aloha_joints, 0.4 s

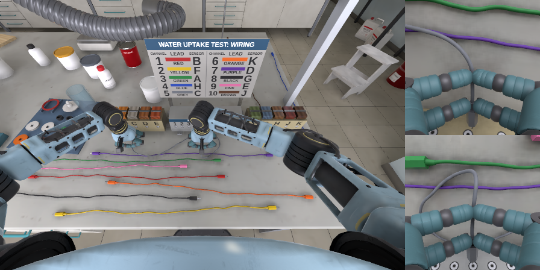R joints 55 10 -78 77 51 -85 -26, 476 3 38, 8 -1 -100, 0 100 -1, 0, tips 19 -6 109, 19 7 109, -19 8 109, -19 -8 108. L joints 45 55 -65 90 62 -73 -51, 489 309 24, 9 0 -100, -10 99 -1, 0, tips 19 7 109, 19 -7 109, -19 -9 109, -19 8 109. Torso joints 855. Base. Head 0 56. Camera 125 2 642, 55 0 -83, 0 -100 0
[0.787, 0.952, -1.134, 1.573, 1.081, -1.275, -0.885, 0.00, 0.019, 0.007, 0.109, 0.019, -0.007, 0.109, -0.019, -0.009, 0.109, -0.019, 0.008, 0.109, 0.968, 0.180, -1.361, 1.337, 0.897, -1.478, -0.451, 0.00, 0.019, -0.006, 0.109, 0.019, 0.007, 0.109, -0.019, 0.008, 0.109, -0.019, -0.008, 0.108, 0.855, 0.000, 0.000, 0.000, 0.001, 0.981]

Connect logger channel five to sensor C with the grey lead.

[0.809, 0.957, -1.165, 1.556, 1.098, -1.256, -0.989, 0.00, 0.019, 0.004, 0.108, 0.019, -0.004, 0.107, -0.019, -0.006, 0.107, -0.019, 0.005, 0.107, 0.968, 0.149, -1.360, 1.234, 0.893, -1.419, -0.510, 0.00, 0.019, -0.001, 0.106, 0.019, -0.001, 0.103, -0.019, 0.000, 0.103, -0.019, -0.001, 0.104, 0.855, 0.000, 0.000, 0.000, 0.003, 0.979]
